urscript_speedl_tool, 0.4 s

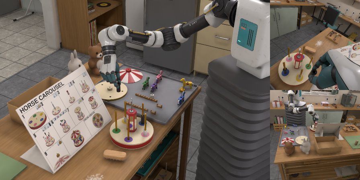R -79 841 1373, 30 95 -8, -26 0 -97, 6, tips 15 32 124, 16 60 125, 6 45 63, -10 43 56, -22 42 51. Base. Camera 1860, 0 54 84, 100 0 0

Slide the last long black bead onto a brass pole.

speedl(in_tool([0.001, 0.001, -0.001, 0.00, 0.00, 0.00]), a=5)
rq_move(255)
set_thumb([0.000, 0.000, 0.000])
set_index([0.000, 0.000, 0.000])
set_middle([0.000, 0.000, 0.000])
set_ring([0.000, 0.000, 0.000])
set_little([0.000, 0.000, 0.000])
set_base([0.071, 0.050, 0.287])
